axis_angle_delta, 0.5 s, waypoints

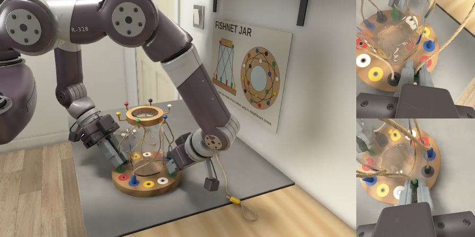R 464 -214 55, -20 65 -74, 96 29 0, 12. L 336 -136 58, 43 -54 -72, -80 -61 -1, 12. Base. Camera 235 -812 487, 34 84 -42, 93 -37 0

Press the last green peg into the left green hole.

right position: 0.0 0.0 -0.1; rotation: -0.96 -0.27 0.03 0.3; gripper: 0.0
left position: 0.0 0.1 -0.3; rotation: 0.90 0.43 -0.06 0.7; gripper: 0.0
base: 0.0 0.0 0.0
